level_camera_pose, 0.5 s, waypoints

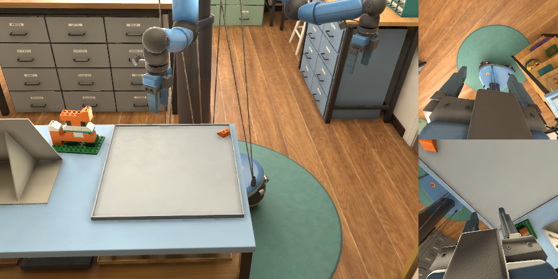R -148 692 1097, -1 100 0, -45 0 -89, 47. L 561 652 1330, 0 100 0, -74 0 -67, 94. Base. Camera 1698, 1 60 80, 100 -2 0
R463673524499600500455500411047 L640663583500600500426500433094 B500500500

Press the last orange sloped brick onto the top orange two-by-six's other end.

R508685531500600500430500429047
